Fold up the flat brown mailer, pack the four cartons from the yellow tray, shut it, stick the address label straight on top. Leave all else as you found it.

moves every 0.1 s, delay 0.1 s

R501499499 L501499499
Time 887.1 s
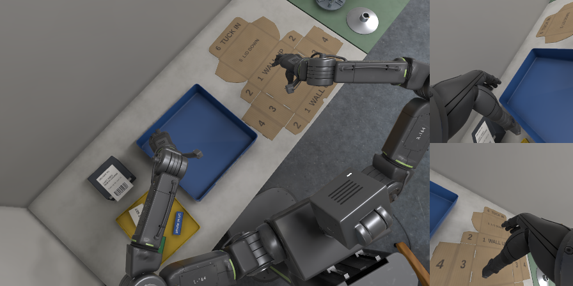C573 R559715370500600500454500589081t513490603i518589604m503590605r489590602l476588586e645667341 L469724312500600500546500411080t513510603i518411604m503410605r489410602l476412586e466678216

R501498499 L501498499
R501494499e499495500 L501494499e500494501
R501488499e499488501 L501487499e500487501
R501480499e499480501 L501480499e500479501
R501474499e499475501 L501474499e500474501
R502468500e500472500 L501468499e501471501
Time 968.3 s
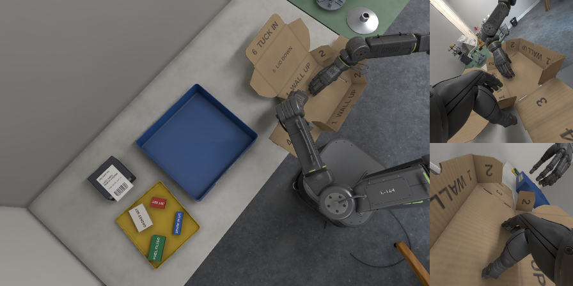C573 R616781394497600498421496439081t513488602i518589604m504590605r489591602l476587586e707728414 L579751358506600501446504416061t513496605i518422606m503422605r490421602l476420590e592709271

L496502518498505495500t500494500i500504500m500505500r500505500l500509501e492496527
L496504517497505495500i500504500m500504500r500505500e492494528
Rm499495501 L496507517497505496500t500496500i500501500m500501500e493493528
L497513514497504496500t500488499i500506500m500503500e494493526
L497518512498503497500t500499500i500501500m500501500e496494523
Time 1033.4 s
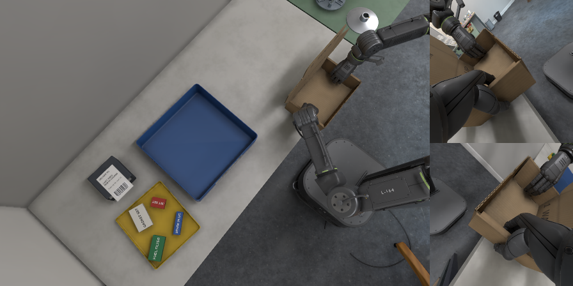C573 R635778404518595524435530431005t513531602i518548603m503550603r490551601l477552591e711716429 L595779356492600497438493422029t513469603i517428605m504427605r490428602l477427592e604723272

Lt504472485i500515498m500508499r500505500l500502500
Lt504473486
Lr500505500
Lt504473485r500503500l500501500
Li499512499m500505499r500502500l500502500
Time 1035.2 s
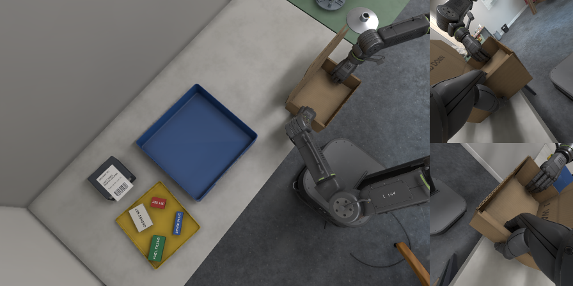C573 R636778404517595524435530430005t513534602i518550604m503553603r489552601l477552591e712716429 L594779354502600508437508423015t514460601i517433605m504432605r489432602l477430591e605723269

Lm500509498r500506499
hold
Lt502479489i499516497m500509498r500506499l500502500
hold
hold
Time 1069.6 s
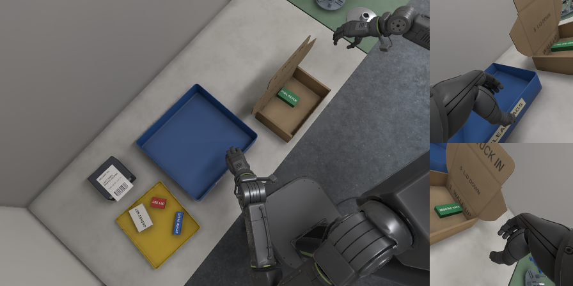C573 R620736415492600503406491533036t512515604i517563605m503564605r490563602l477565591e703685361 L525751306507597523547517413055t512495604i517427605m503427605r490426602l477426592e548708202

L455500455495476503500
L455501455494476503500
L456501456493476502500
L456501457492476502500
L456501457491476502500
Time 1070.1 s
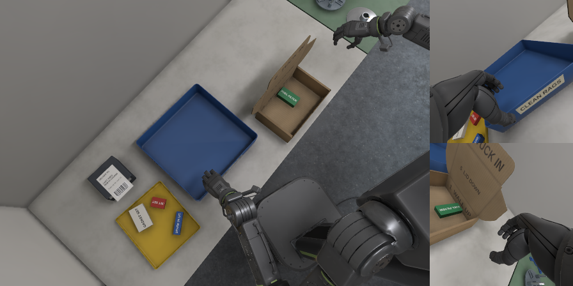C573 R620736415492600503406491533036t512515604i517563605m503564605r490563602l477565591e703685361 L506751288497599517573513433055t512495604i517427605m503427605r490426602l477426592e556707196

L457501458491477502500
L458502459490477501500
L458504459490477500500
L459508461489478500500
L461514463489478499500e487506514
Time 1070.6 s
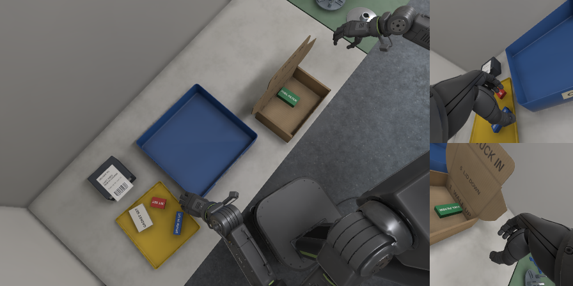C573 R620736415492600503406491533036t512515604i517563605m503564605r490563602l477565591e703685361 L488751270493600502591508459055t512495604i517427605m503427605r490426602l477426592e557709198

L465519467489479499500e485507517
L470522472488481498500
L479520479490486498500
L488513488
L496506494497496500500
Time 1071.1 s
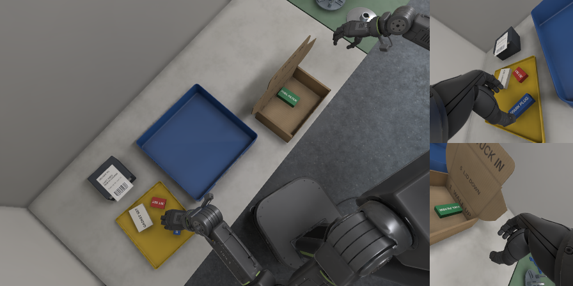C573 R620736415492600503406491533036t512515604i517563605m503564605r490563602l477565591e703685361 L474758257497599485599501486055t512495604i517427605m503427605r490426602l477426592e551712205

hold
hold
L501499499500500500500
L500501500t500496500i500503500m500503500r500503500l499501500
L500509499t500494500i500506500m500505500r500505500l499503500
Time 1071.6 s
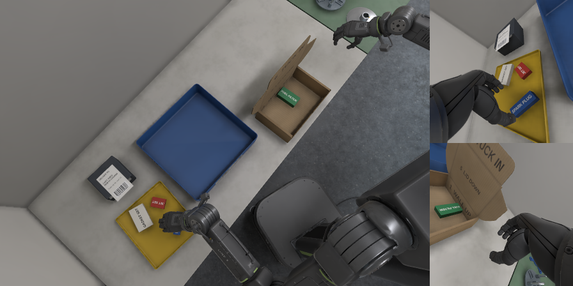C573 R620736415492600503406491533036t512515604i517563605m503564605r490563602l477565591e703685361 L473760256498598483599500489055t512495604i517427605m503427605r490426602l477426592e550712206

L501519499t500494500m500505500l499502499
L502529498t500495500i500505500m500505500r500505500
L502534498t500499500i500501500m500501500r500505500l500501499
L501532498t500496500i500503500m500501500l500503500
L501527499t500499500i500502500m500503500l500502500
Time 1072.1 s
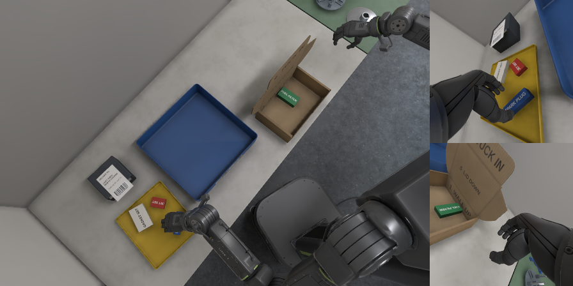C573 R620736415492600503406491533036t512515604i517563605m503564605r490563602l477565591e703685361 L473770255498598482599500489042t512488604i517434605m503433605r490434602l477430592e552715209

L501523500t500498500m500502500l500502500
L501519499t500496500i500502500m500502500
L501513499t500499500i501500500
hold
Li500499500
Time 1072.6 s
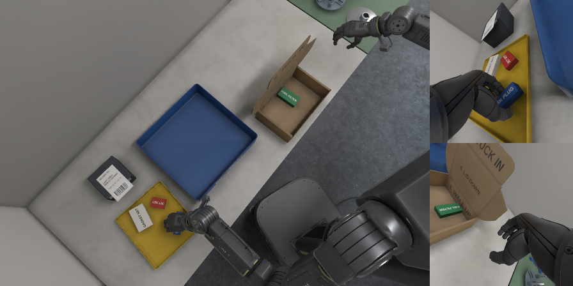C573 R620736415492600503406491533036t512515604i517563605m503564605r490563602l477565591e703685361 L473778255498598483599500489036t512484604i517436605m503435605r490435602l477433592e553716211

hold
hold
Lt500495500i500505500m500506500r500506500l500504500
Lt500489500i500511500m500511500r500511500l500510500
Lt500489500i500512500m500512500r500512500l500511500
Lt500499500i500501500m500501500r500505500
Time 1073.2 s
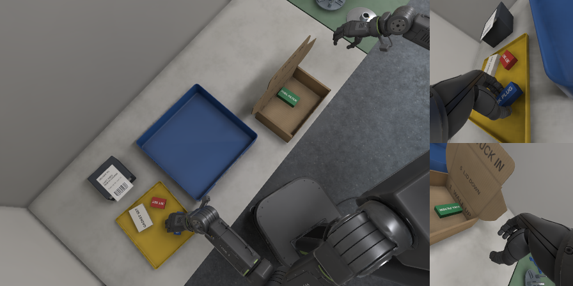C573 R620736415492600503406491533036t512515604i517563605m503564605r490563602l477565591e703685361 L474779255498598483599500489023t512479604i518443605m503443606r490443603l477440592e553717211

Lt501497499i500500499m500500499l500505500
Lr500501499
Lt500494499i500503499m500503499r500502499l500504500
Li500504500
L500493499r500501500
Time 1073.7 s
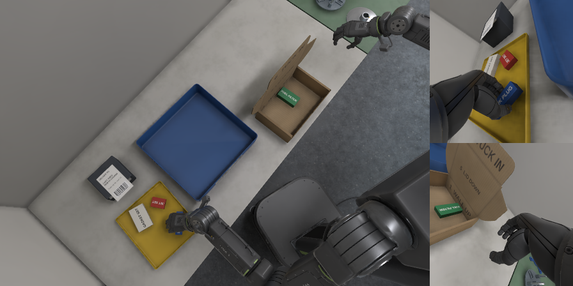C573 R620736415492600503406491533036t512515604i517563605m503564605r490563602l477565591e703685361 L473779255498598483599500489021t513478604i518444605m503445605r490446602l477448592e553717211

L500482499
L500471499
L501465500e494491488
L501469499
hold
